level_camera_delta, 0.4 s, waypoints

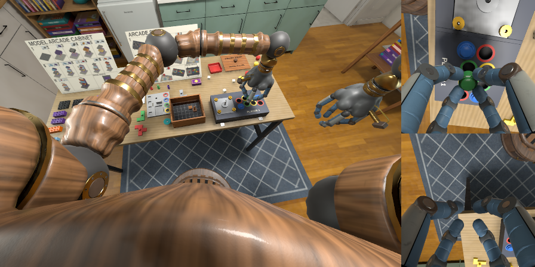R 553 522 306, 0 100 0, -77 0 63, 30, tips 0 -25 178, 25 0 179, 0 25 179, -24 0 178. L 274 600 496, -1 100 -1, -89 0 45, 28, tips 0 24 178, 24 0 178, 0 -24 178, -24 0 178. Base. Camera 1521, -1 91 41, 100 1 0

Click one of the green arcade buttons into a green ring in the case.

R500500500500500500499t500500500i500500500m500500500r500500500 L502527503501500499485t500493497i490500495m500510495r509500496 B500500500
